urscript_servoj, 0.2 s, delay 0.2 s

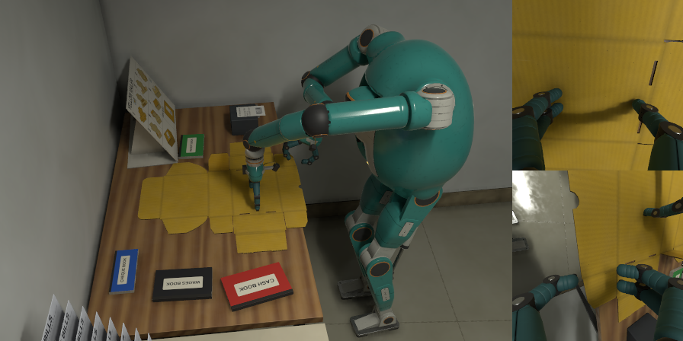R joints 40 38 -64 133 17 -104 88, 334 -110 45, 47 -4 -88, 88 -9 47, 48, tips 0 -33 129, 12 32 130, -12 32 130. L joints 99 20 -117 66 114 -52 -38, 503 24 18, 0 -1 -100, 9 100 -1, 101, tips 0 59 146, 12 -58 147, -12 -58 147. Torso joints 482. Base. Camera 706 1413 1238, -12 -78 -62, -99 17 -3
servoj([0.7010, 0.6658, -1.1226, 2.3238, 0.2928, -1.8076, 1.5292]) # right
rq_move(158) # right
set_thumb([0.000, -0.033, 0.129]) # right
set_index([0.012, 0.032, 0.130]) # right
set_middle([-0.012, 0.032, 0.130]) # right
servoj([1.7360, 0.3458, -2.0372, 1.1454, 1.9836, -0.9035, -0.6674]) # left
rq_move(51) # left
set_thumb([0.000, 0.059, 0.146]) # left
set_index([0.012, -0.058, 0.147]) # left
set_middle([-0.012, -0.058, 0.147]) # left
set_torso([0.482])
set_base([0.000, 0.000, 0.0000])

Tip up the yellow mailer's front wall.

servoj([0.6870, 0.6473, -1.1439, 2.2929, 0.2620, -1.7925, 1.5351]) # right
set_thumb([0.000, -0.033, 0.130]) # right
set_index([0.012, 0.033, 0.131]) # right
servoj([1.7107, 0.3246, -2.0416, 1.1069, 1.9818, -0.9052, -0.6866]) # left
rq_move(59) # left
set_thumb([0.000, 0.056, 0.147]) # left
set_index([0.012, -0.057, 0.148]) # left
set_middle([-0.012, -0.059, 0.147]) # left
set_torso([0.481])
set_base([0.000, 0.000, 0.0001])
